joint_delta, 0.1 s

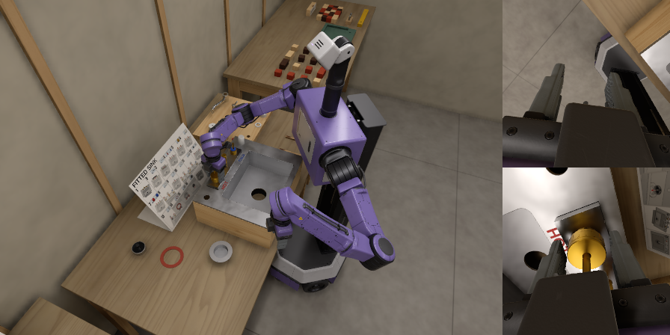R joints 65 10 121 84 3 146 138, 513 -4 213, 0 0 -100, 71 -70 0, 54. L joints 154 101 52 128 -14 -157 101, 340 399 327, 0 0 -100, 0 -100 0, 51. Torso joints 764. Base. Camera 540 917 1323, -13 -64 -76, -98 20 0

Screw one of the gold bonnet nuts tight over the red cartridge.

R531516461500583446285500 B500500500
